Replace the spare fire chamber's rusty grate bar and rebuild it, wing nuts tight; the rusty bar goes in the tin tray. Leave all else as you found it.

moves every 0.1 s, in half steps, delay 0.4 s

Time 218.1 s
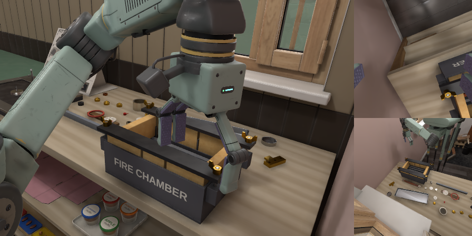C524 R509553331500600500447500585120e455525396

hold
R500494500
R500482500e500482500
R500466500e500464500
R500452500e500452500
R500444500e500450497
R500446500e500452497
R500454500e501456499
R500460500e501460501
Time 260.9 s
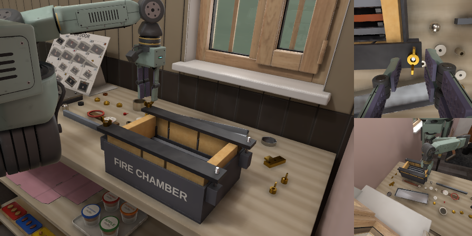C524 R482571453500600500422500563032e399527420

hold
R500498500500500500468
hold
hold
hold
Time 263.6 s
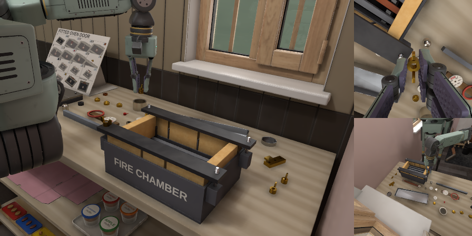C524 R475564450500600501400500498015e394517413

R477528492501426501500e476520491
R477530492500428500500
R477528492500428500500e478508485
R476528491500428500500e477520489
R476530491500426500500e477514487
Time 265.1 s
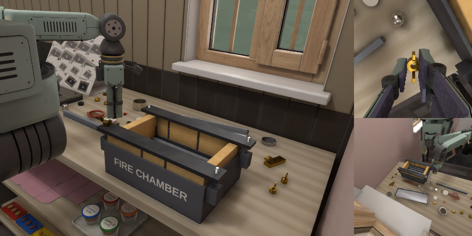C524 R455583443500600500539500408015e376524401

R499572499500482500500e493538510
R500584500
R500582500
R500560500
R500538500
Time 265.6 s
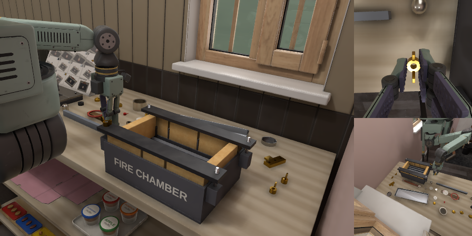C524 R452593442500600500580500440015e373527399

R500518500
hold
hold
R500500500
hold
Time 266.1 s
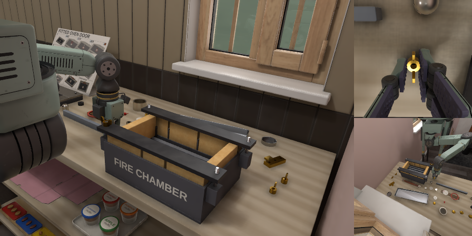C524 R452610442500600500582500442015e372535402

hold
hold
R500500500500500500512
hold
hold
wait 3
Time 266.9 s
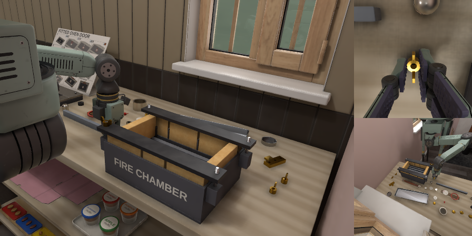C524 R452610442500600500581500442016e372535402

R500488500
R500470500
R500438500
R500410500500500500473
R500390497
R498382493
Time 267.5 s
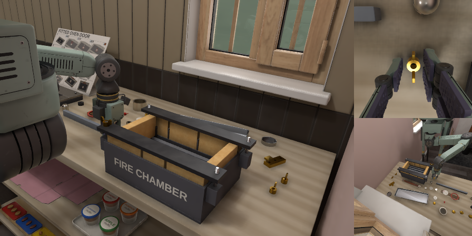C524 R452610442500600500581500442028e372535401

R498386484
R499396472
R498412446
R498428418e483488468
R497444404e475512474
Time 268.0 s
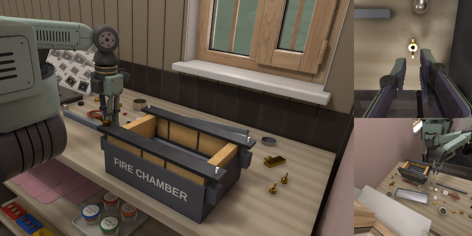C524 R452587441500600500581500442015e373524397

R494456404e478510471
R496488414
R496520428
R499536452
R498536476
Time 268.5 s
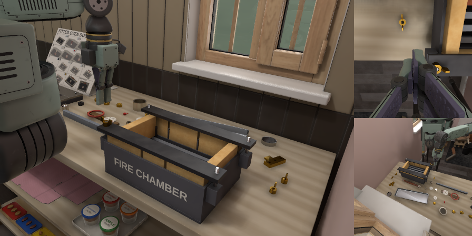C524 R452565426500600501581500442000e370518390

R500522492
hold
hold
hold
R500516503
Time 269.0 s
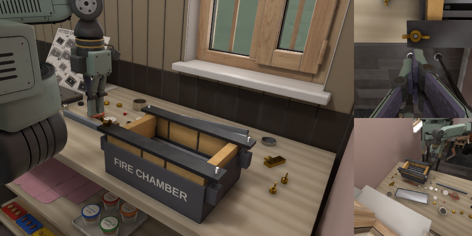C524 R451568411500600500581500442000e366520384

R500532503
R500538503
R503534500
R510522495
R520508491500498500500
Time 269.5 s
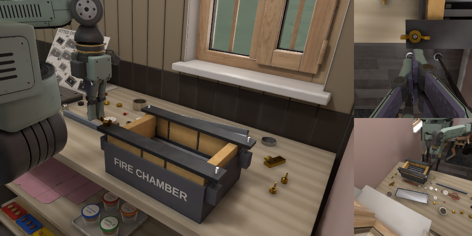C524 R451571411500600500581500442000e366521384

R538500500
R551500515
R550500531
R538500541
R520498552
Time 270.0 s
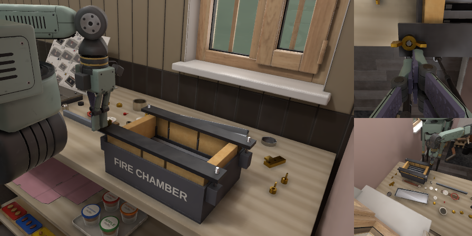C524 R454577410500600500582500443000e366523386

R503498561
R479500557
R459500544
R452500510
R453500480
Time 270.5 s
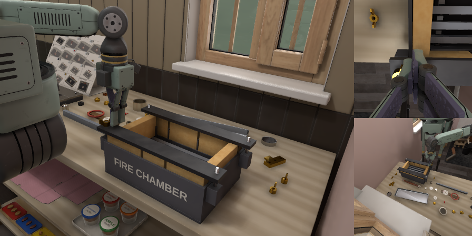C524 R463577420500600499582500443000e375519397

R458500460
R465500459
R479500472
R493500487
hold
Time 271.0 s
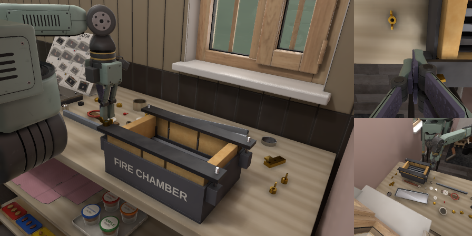C524 R454577424500600500582500443000e370522392

hold
R492498479
R489498459
R509500453
R538500462
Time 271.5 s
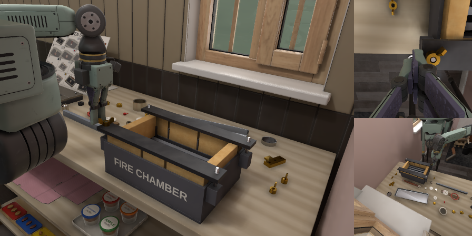C524 R450577419500600500582500443000e366523386

R558500486
R564500508e546490568
R553500528e543516574
R539500543e534522560
R520500555
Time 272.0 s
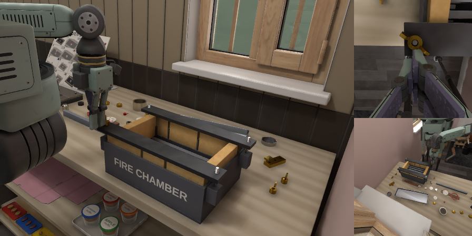C524 R453577410500600500582500443000e366522385

R503498561
R479500557
R460500542
R451500511
R450498480
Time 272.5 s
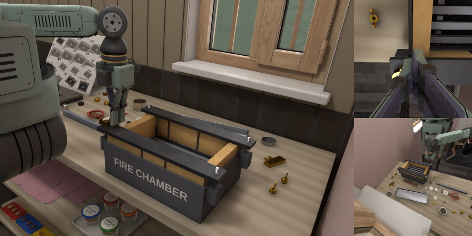C524 R463577420500600499582500443000e375523399

R458500460
R465500456
R472500451
R482498450
R509498453
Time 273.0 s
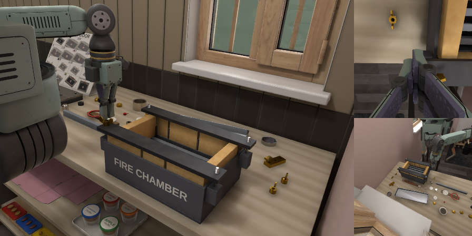C524 R453576424500600500582500443000e370526394

R538500462
R559500484
R564500508
R555500529
R538500541
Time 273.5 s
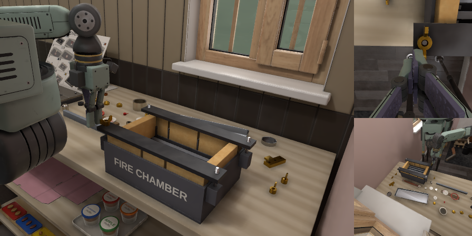C524 R450576412500600500582500443000e364527385

R520500552
R505500562
R479500560
R459498544
R451498509
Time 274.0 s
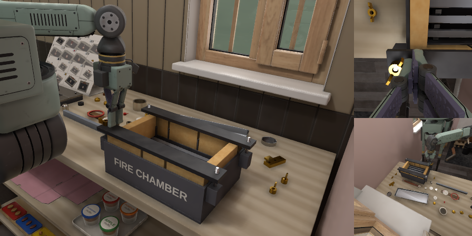C524 R463576416499600499582500443000e374521397

R451500482
R459500462
R463500454
R472500448
R482500450
